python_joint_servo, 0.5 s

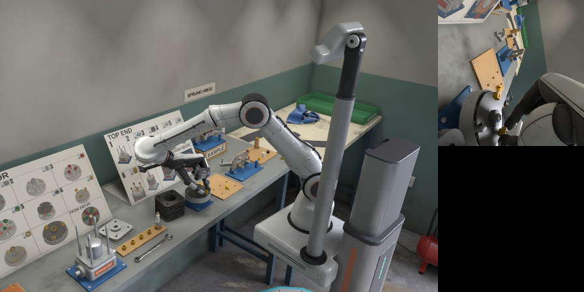R joints -43 38 83 -141 -150 -9, 412 232 84, -60 -27 -75, 25 -96 14, 1, tips 22 51 176, 23 84 178, 9 64 89, -15 61 80, -31 60 72. Torso joints 462. Base. Camera -522 1084 875, 64 -63 -43, -68 -73 5
arm.servo_j([-0.754, 0.671, 1.442, -2.460, -2.621, -0.162])
arm.gripper.move(0.001)
arm.move_thumb(0.022, 0.051, 0.176)
arm.move_index(0.023, 0.084, 0.178)
arm.move_middle(0.009, 0.064, 0.089)
arm.move_ring(-0.015, 0.061, 0.080)
arm.move_little(-0.031, 0.060, 0.072)
torso.move(0.462)
base.move(0.000, 0.000, 0.000)

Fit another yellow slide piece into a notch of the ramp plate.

arm.servo_j([-0.779, 0.592, 1.539, -2.629, -2.415, -0.207])
arm.gripper.move(0.000)
arm.move_thumb(0.023, 0.060, 0.174)
arm.move_index(0.024, 0.075, 0.175)
arm.move_ring(-0.014, 0.061, 0.079)
